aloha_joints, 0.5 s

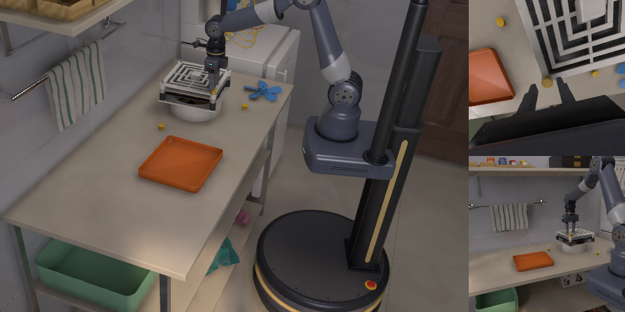R joints 11 35 80 1 66 1, 525 -89 182, 0 1 -100, -21 -98 -1, 40. Torso joints 501. Base. Camera 402 1614 1087, 1 -81 -58, -100 -6 7
[0.193, 0.603, 1.400, 0.009, 1.144, 0.011, 0.37, 0.501, 0.000, 0.000, 0.000]

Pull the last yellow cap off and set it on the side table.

[0.190, 0.647, 1.433, 0.010, 1.067, 0.013, 0.37, 0.501, 0.000, 0.000, -0.001]
